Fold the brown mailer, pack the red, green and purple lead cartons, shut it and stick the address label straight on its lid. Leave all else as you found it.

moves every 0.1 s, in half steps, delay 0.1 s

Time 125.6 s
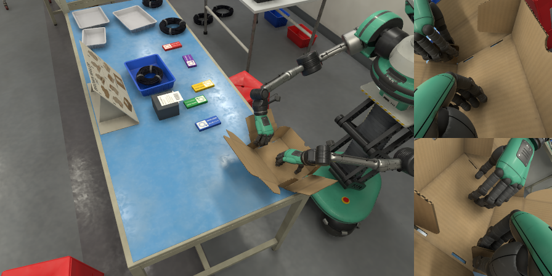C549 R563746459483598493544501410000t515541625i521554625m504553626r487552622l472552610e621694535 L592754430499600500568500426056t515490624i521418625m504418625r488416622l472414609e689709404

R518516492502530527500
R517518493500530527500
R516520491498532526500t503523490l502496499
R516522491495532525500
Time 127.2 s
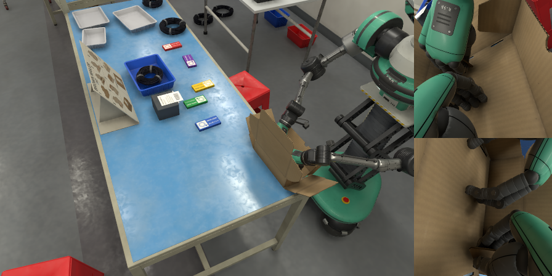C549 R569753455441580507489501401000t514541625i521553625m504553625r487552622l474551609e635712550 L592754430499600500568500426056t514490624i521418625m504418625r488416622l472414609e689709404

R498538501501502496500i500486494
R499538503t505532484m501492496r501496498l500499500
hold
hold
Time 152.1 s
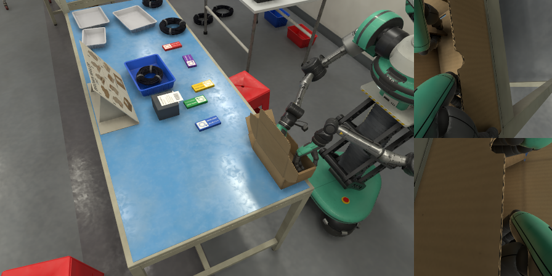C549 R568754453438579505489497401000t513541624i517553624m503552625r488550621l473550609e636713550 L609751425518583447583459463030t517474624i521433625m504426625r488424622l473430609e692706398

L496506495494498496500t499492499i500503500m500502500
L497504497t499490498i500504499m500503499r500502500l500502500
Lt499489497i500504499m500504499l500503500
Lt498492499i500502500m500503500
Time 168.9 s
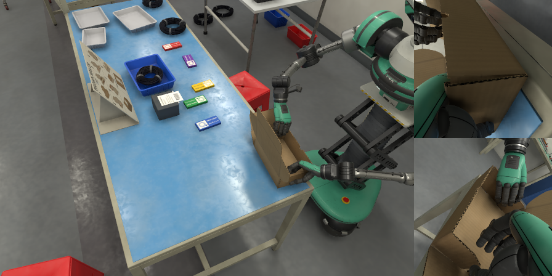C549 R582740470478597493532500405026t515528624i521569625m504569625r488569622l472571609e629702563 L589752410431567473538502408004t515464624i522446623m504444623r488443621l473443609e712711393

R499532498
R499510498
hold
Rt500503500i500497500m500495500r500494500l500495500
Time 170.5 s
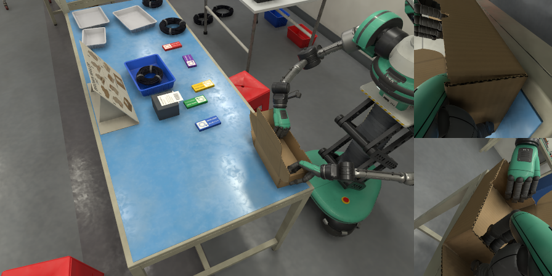C549 R583747470478597492532500405003t515535624i521556625m504551625r488551622l472553610e631705563 L589752410431567473538502408004t515464624i522446623m504444623r488443621l473443609e712711393

Rt499500500i500496500
Rt500504499i500499499m500498499r500497500l500498500
Rt502518493i499493496m501494497r500496500l500497500
Rt504530486i499487493m501491495
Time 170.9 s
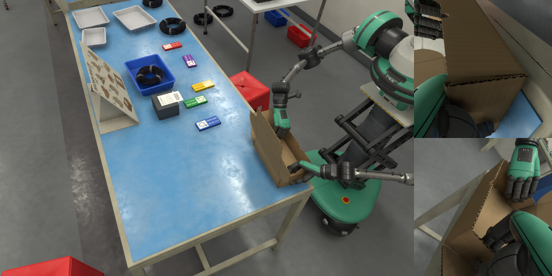C549 R583747470478597492532500405000t515536624i521553625m504551625r488550622l472552610e631705563 L589752410431567473538502408004t515464624i522446623m504444623r488443620l473443609e712711393

Rt505533482i499484492m501489494r500498499
Rt504532484r501495497
Rt504531484
Rr501494497
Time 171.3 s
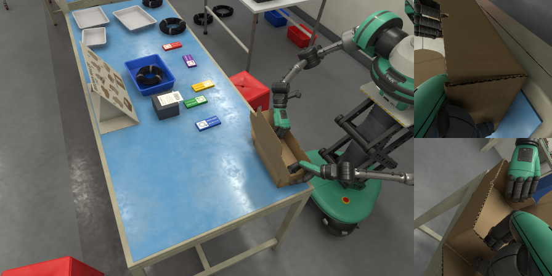C549 R583747470478597492532500405000t515539623i518552624m504551625r487548622l472550610e631705563 L589752410431567473538502408004t515464624i522446623m504444623r488444620l473443609e712711393

hold
hold
Rr501496498
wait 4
R501502491 L501512502
R503502484 L501510504l499502499
R499506485
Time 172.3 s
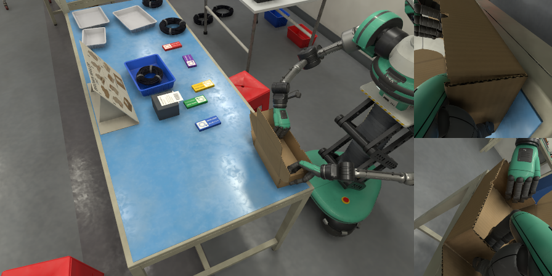C549 R583747470478597492532500405000t515539623i518552624m504551625r487547622l472550610e631705563 L589752410431567473538502408004t515464624i522446623m504444623r488444620l473443609e712711393

R495510491
R494512494
R492512494t504532483i502487494m501487493r502496498 L499510503499502504500
R494510496
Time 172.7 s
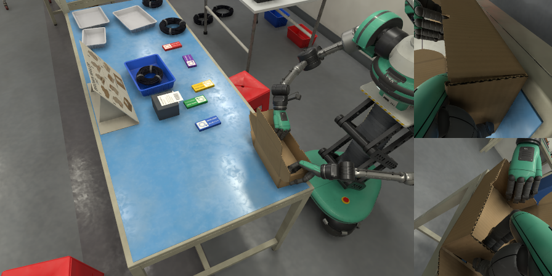C549 R583748468478597492532500405000t515539623i518550623m504551626r486548622l472550610e630705561 L589751410431567472539502408004t514464624i521446623m504445623r488444620l472443609e712711393

hold
Ri500489495r501494497
hold
hold
R497510499i498490496m500486492r501497498 L501516502
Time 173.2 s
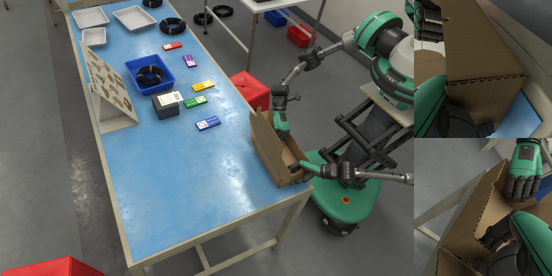C549 R582749467478597492532500405000t515539623i522550624m505552626r487547621l472550610e630705560 L589751410431567472538501408004t514464624i521446623m504445623r488444620l472444609e712711393

L501520502
L501526502
R497510499 L501530502
L501530502t506465482m501505498r500502500l501501500
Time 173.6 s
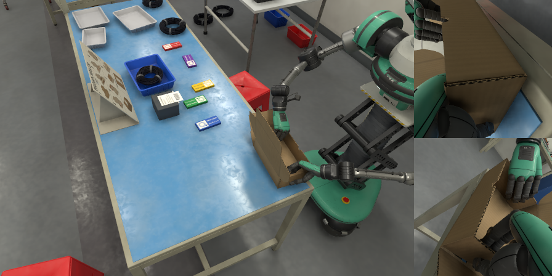C549 R582749467478597492532500405000t515539623i521551624m503552626r487548622l472550610e630705560 L589752410431567472539502408004t514464624i521446623m504445623r488444620l472443609e712711393

hold
hold
Rt504531484i499489495r502495498 L499522503505508503500t504473489i499509496m500504499
L496514501510514497500t501490497i499503499m500501499r500501500l500501500
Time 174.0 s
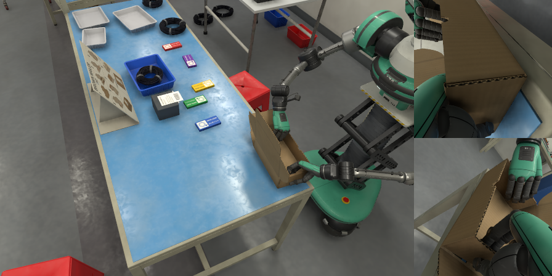C549 R582749467478597492532500405000t515539623i520551624m503552626r487548622l472550610e630705560 L589752410432568473539502408004t514464624i521446623m504444623r487443621l473443609e711711393

L496506499511516496500t501500500i500499500m500499500r500499500l500499500
L494498500513516494500t501501500i500498500m500498500r500498500l500498500
L494492500515516493500t501501499i501498500m500498500r500497500l500498500
R498506501500502500500 L492484501514516491500t501501499i500497500m500497500r500497500l500497500
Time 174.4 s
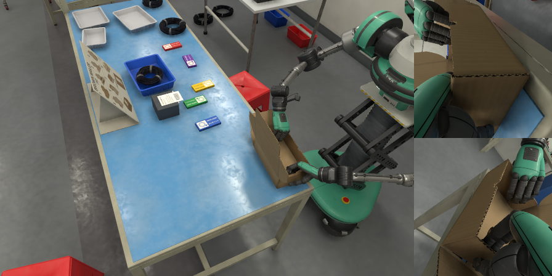C549 R582749467478597492532500405000t515539623i519551624m503552626r487548622l472550610e630705560 L588752410434574485530507405009t513468625i521445623m504443623r487442621l473442609e708710393

L494480500513516489500t501505500i500494501m500494501r500494500l500493500
L496474501513514487500t502498500i499497502m500499502r500502501l499502500
L511448509512508484500t502498500l499505500
L525420517512500479500i500502501l500505500
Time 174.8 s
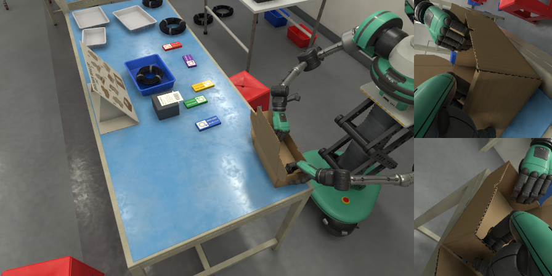C549 R582749467478597492532499405000t515539623i519551624m503552626r487547622l472550610e630705560 L588747411440580499521515403017t514471625i521440625m504439625r487439622l472439609e702707393

Rt503531484m502485491 L521426525513492475500i500504500m500504500r500506500l500506500
L505450530514484470500t500498499i500495500m500495500r500493499l500496500
L492474534514478470500t501504499i500489500m500489500l500486500
L486486536514476472500t501495499i500500501m500502500r500501500l500498500
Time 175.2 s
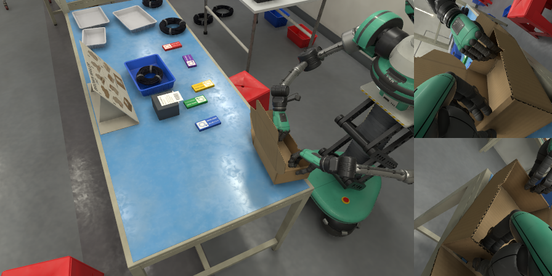C549 R582749467478597492532499405000t515539623i519551624m504552625r487547622l472550610e630705560 L591734416455589502532518407021t513476625i521440625m504440625r487441622l472442609e701702389

L485496537515476474500t503493499i500505500m500504500r500504500l500506500
L483498537515474474500t504490499i500507499m500505500l500507499
Ri501491496r501497498 L481502540514474472500i500508499m500505500r500506500l501507499
Rt504534483i501494497 L478504543515474474500t507488499i500505500r500505500
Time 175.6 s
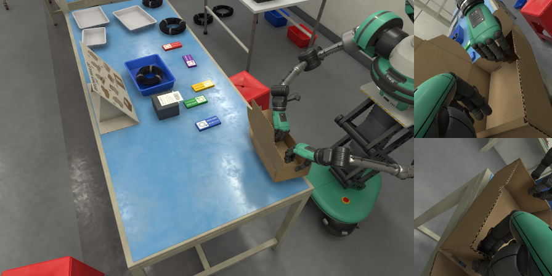C549 R582749467478597492532500405000t514537624i519548623m504552625r487548622l472550610e630705560 L589733421472596503552518416031t507487625i521442625m504441625r487442621l472443609e695700391

Ri500496498 L474520550515476476500t508488500i500504500m500505500r500505500
Ri500499499r501495497 L471538554514480479500t511488500i500505500m500505500r500503500
Rt507537482i499491495m501489495 L474566548510488486500t513485501i500502500m500501500r500503500l500501500
L481586538t515472500i500504498m500500499
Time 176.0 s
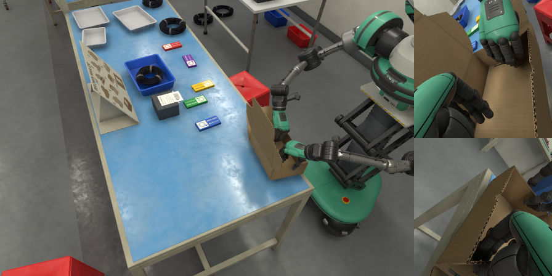C549 R582749468478597492532500405001t511533624i520545621m504553626r487547621l472550610e630705561 L585737428487599508567515427037t499499622i521447626m504447625r487448622l473447609e688700395

L491592530504498499500t517459497i499508495m500502497
L498590526t519448491i499514493m500506496
L499578523t519448489i499512493m500507496
L497560524i499507496m500504498e499514517
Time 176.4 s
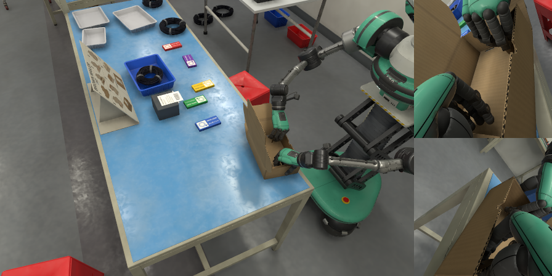C549 R582749469479597492532499405000t508534624i519541619m506553626r488544619l472550610e631705561 L583752429488599508568514428017t495487621i521459620m504450622r487450622l473448609e686703401

L499546528i499500500l500501500
R498506482 L500546527i500499501
hold
Ll499503499
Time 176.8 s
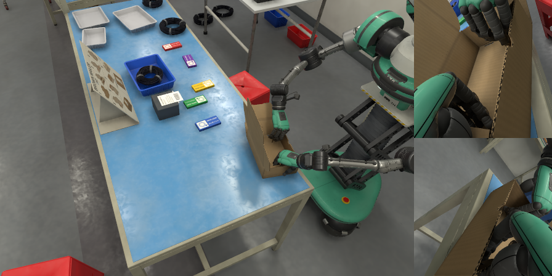C549 R583749469479597492532499405000t508534624i519541619m506553626r488544619l472550610e631705561 L583753429488599507569513428010t495483620i520462618m504453621r487450622l474446610e685703401

Rt508529489i500498499m499490495
R496502482t503510498i500499500m499497499 L499540528
R496496482t500499500i500501500m500501500r500501500l500501500 L499534528
R496492482i500502500m500502500r500502500l500502500
R498492492t501499500i500503500m501502500r500503500l500503500 Ll498504499
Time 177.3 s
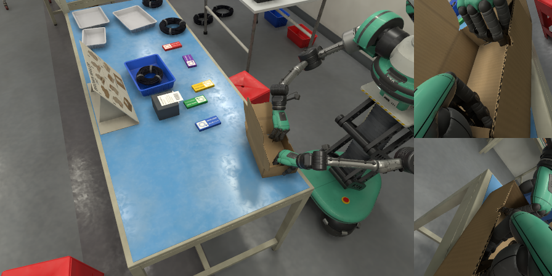C549 R583749468479597491532498405000t507532624i519541619m506554626r488543619l472550610e630705561 L583753430489599507568513428007t496480621i520462618m504453621r487450622l475444610e685703401

R499492496t502500500i500503501m501503500r500503500l500503500 Lt519466491r501505498
R497484497t504497500i500509502m500507500r499508501l499507500 L502530514
R497450497t507499500i500516504m499508499r499514502l500511500
R498412501t509501500i501517505m498505499r500509501l500509500 Ll497505499
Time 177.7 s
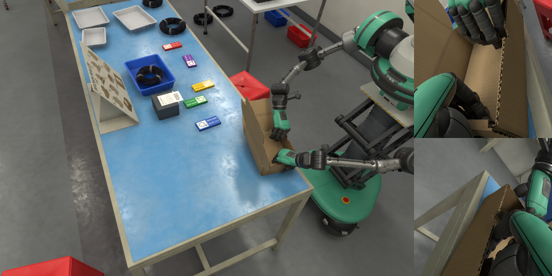C549 R582746467478597492532499405008t506528624i519545620m507557626r488548619l472554609e630705560 L583753431487599508567514427003t499476621i520462618m504453621r487449622l476443610e685704402

R501396508497504499500t509497500i502522504m498507499r500512501l500511500
R506404519494508494500t507499500i502512503m498503500r500508501l500506500
R516442535486516490500t502500501i501503501e511486553 Li500503498
R523480551481522485500t498498500i499500500m499503500r500507501l500505500
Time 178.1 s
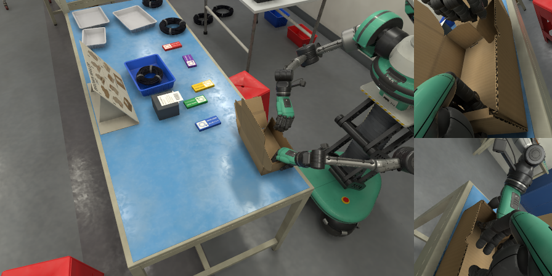C549 R583727469479597490529496404026t517526624i521569625m505566625r487563621l472567610e627700563 L582754433486599509567516427002t501472621i520460620m504452621r487447623l475442610e685704402

R526502561475524483500t497492500i500505499m500509500r500511500l500510500
R527508563475526481500t498487500i500513500m500514500r500514500l500514500
R528510560475526481500r500511500 L506528498
R528512560475526483500l500506499
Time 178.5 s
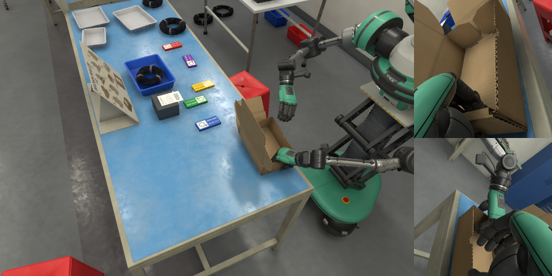C549 R590724480487596477512479403039t515520624i521574625m504574625r487575622l472577610e636700581 L582754433486599509567516427002t501472621i520459619m504452621r487447623l475442610e685704402

R527516563474524485500t500497500m500502500
R525524563472524486500m500501500r500501500l500501500
R520542561468520492500
R514558556467518496500
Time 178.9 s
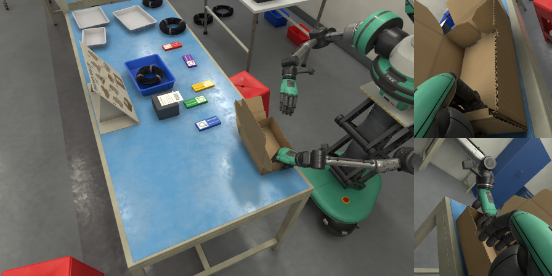C549 R596726492492592461492460409052t515513624i521580626m504580625r487581622l472583609e652695598 L582754433486599509567516427002t501472621i520459619m504452621r487447623l475442610e686704402

R506576557466516500500
R503588554466516505500
R502596552465514507500
R501596550465512509500
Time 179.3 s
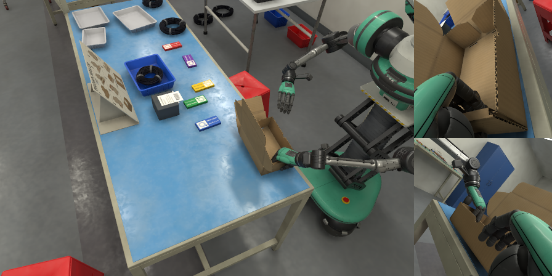C549 R599739502486579440482439423052t515513624i521580626m504580625r487581622l472583609e674707598 L582754433486599509567516427001t501472621i520459619m504452621r487447623l475442610e686704402

R503594547465512509500
R503588541467512509500
R502560525478508505500
hold
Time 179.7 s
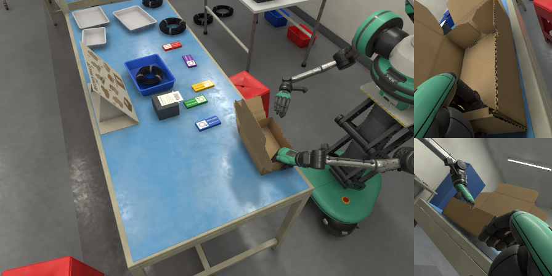C549 R599754511476562426481422440052t515513624i521580626m504580625r487581622l472583609e688721582 L582754433486599509567516427002t501472621i520459619m504452621r487447623l475442610e686704402

hold
R499504498
hold
hold
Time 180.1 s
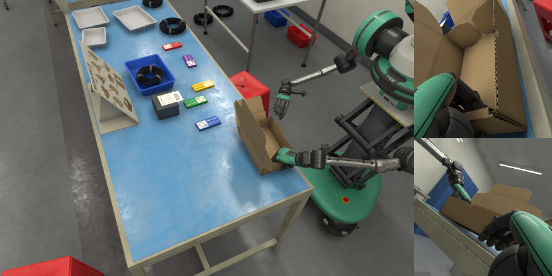C549 R599759513474557422481418446052t515513624i521580626m504580625r487581622l472583609e688722579 L582754433486599509567516427001t501472621i520459619m504452621r487447623l475442610e686704402

hold
R500502500
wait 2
R497500499
hold
R491494505506498498500t500503500i500498500m500499500r500497500l500497500e491490518 L506522498497498497500
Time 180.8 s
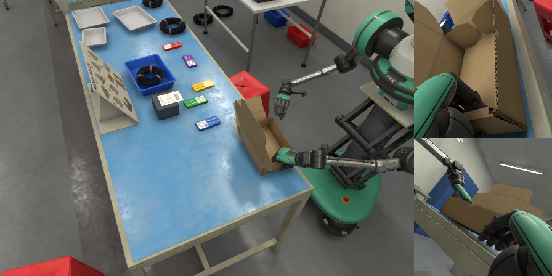C549 R599759513474557422481418446052t515513624i521580626m504580625r487581622l472583609e689722579 L582754433486599509567516427002t501472621i520459619m504452621r487447623l475442610e686704402

R477480514517496494500t501510499i500495499m500497499e478476541 L506508500489498499500
R469468521525494492500t500503500i500498500m500499500r500498500e467466555 L511502496487498500500
R466464524527494491500t501510499i500494500m500497500e459460555 L520502489t514473491i499507496m501503499l499505499
R468464525527494491500t500497500i500501500m500499500 L529502484t511472491i498518493m501510498l500503499
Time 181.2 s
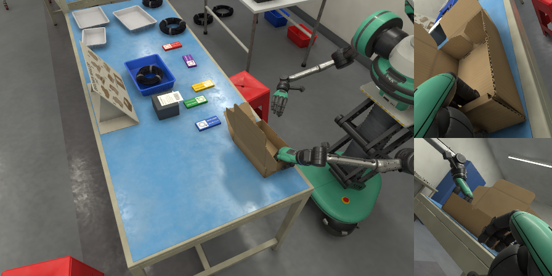C549 R595756516478566428480425437043t515519624i521577625m504579625r487578622l473580609e685718586 L583753432486599502567511426003t505470621i521454622m504450622r487448623l474445610e687704401

R468462523527492493500m500499500 L534502481t509471490i497521491m501511497
R475470519522494495500 L533504479500498500500t508469489i495523489m500511496l501501500
R487486511511498496500 L533506479t508468488m500509495r501503498l501500500
L533506479499498498500t508467487r501503499l502500500
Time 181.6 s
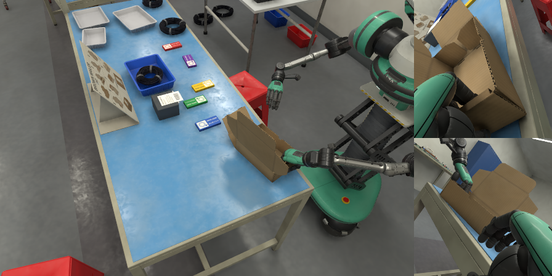C549 R590749521485579440480439424045t515517624i521578625m504577625r487578622l473580609e675709596 L589753429486599502567511427003t506472622i521455624m507453624r487450622l474447609e693705396

L534506481t509466487i498517490
L527506485t505482496i499508496m498504498r500502499l501501500
L514506491t501500500i500499500m500500501r500501499l500501500
Lt501501500i500499501m501499500r500500499l499500500
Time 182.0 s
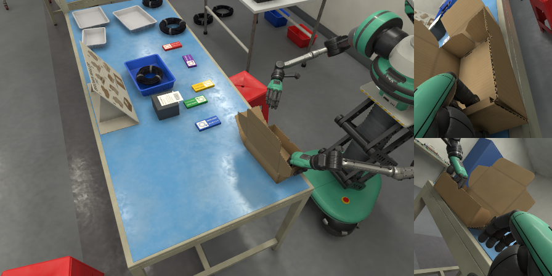C549 R589749522485580442479440423046t515517624i521578625m504578625r487578622l473580609e675708596 L595753425486599501568510428002t504472622i520457623m507454624r488449623l475445610e699705393

Lt501501500i501498501m501499500r500499500l499499500
Lt501501500i501498501m501498499r500498500l499498500
Lt502502500i501497501m501496500r500497500l499496500
Lt507506501i501485502m501488501r501490499l500491499
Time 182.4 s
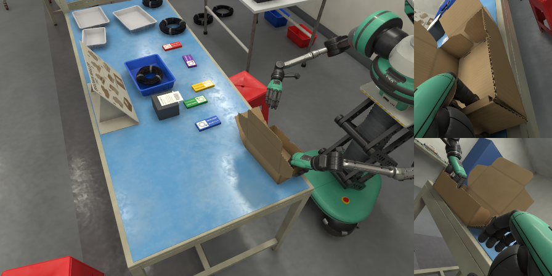C549 R589749522485580442479440423046t515517624i521578625m504578625r487578622l473580609e675708596 L596753425487599501568510427006t504475623i520455624m508452624r487447622l474444610e700705393

Lt508509501i501477501m500484501r501487499l500488499
Lt507512502i500472501m499479502r500484500l499484500
Lt504508501i500482500m497489500r500490500
Lt503502501i499490500m497491500r499490500l499491500
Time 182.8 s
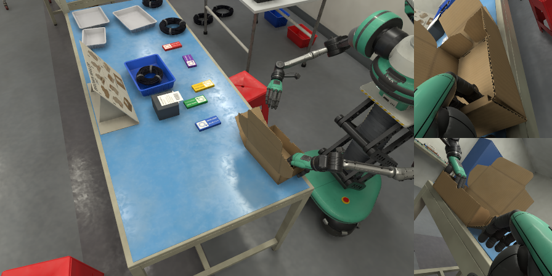C549 R589749522485580442479440423046t515517624i521578625m504578625r487578622l473580609e675708596 L596754425487599501568510428034t512483624i522434626m508434625r488434621l474431609e700705393

Lt502498500m497495500
Lt501496500m498495500
Lt501496500r500498500
hold
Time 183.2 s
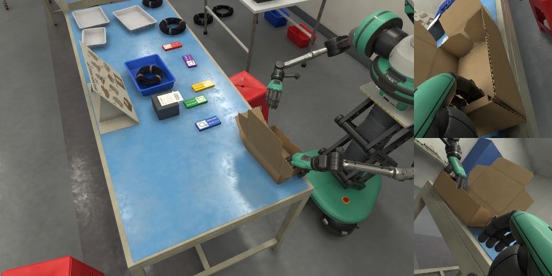C549 R589749522485580442479440423046t515517624i521578625m504578625r487578622l473580609e675708596 L596754425487599501568510428045t515485624i521424626m505425625r487424621l473422609e700705393

Lt500499500
L500500500
hold
hold
hold
hold
hold
hold
L500502500
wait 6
R500496500
hold
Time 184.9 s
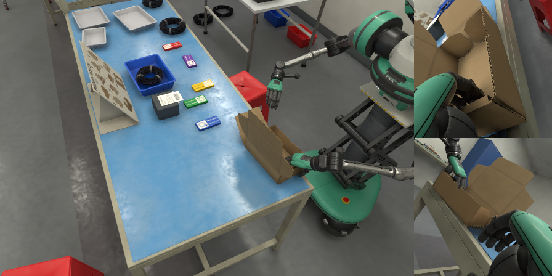C549 R589749522485580442479440423046t515517624i521578625m504578625r487578622l473580609e675708596 L596754425487599501568510428044t515482624i521424626m504424625r487423621l473422609e699705393

hold
hold
R456502495500486500500 L504478494t500502500i500498500m500498500r500498500l499498500
R417504491500474500500 L507454489
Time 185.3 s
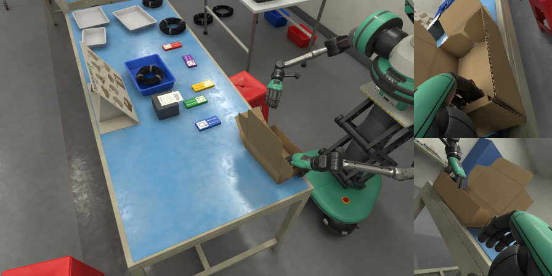C549 R589749522485580442479440423046t515517624i521578625m504578625r487578622l473580609e675708596 L596754425487599501568510428043t515482624i521424626m504424625r487423621l473422609e699705393

R427498494500478500500 L503434491m500499500r500499500
L501426496
R498498501 L502416499
R504498501 L499418504502498499500
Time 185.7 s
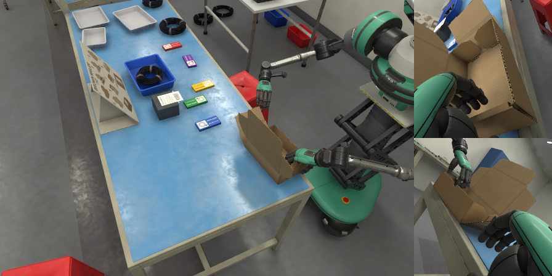C549 R577749521493580440489440421046t515516624i521578625m504578625r487578622l473580609e659709589 L596742423487599501568510428047t515484624i521422626m504422625r487422621l472420609e700702389

L472446524506488498500
L440480547511478496500t500497500i500503500m500502500r500502500l500501500
L426508558513474496500t500495500i500505500m500505500r500505500l500504500
L429526554511476496500t500495500i500505500
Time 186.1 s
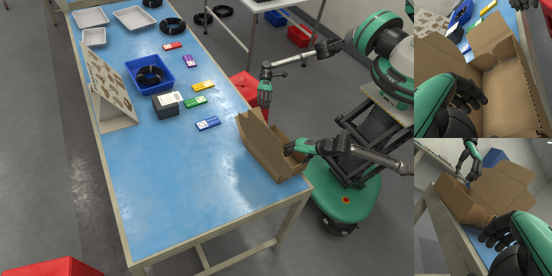C549 R578749521493580440489440421046t515516624i521578625m504578625r487578622l473580609e659709589 L593731426487599503572512432047t515484624i521422626m504422625r487422621l472420609e694699391

L448552542506484500500t500495500i500506500m500505500r500505500l500504500
L467572528503492501500t500496500i500506500m500505500r500505500l500504500
L483578512t500496500i500506500m500505500r500505500l500505500
L493572504t500496500i500506500m500505500r500505500l500505500
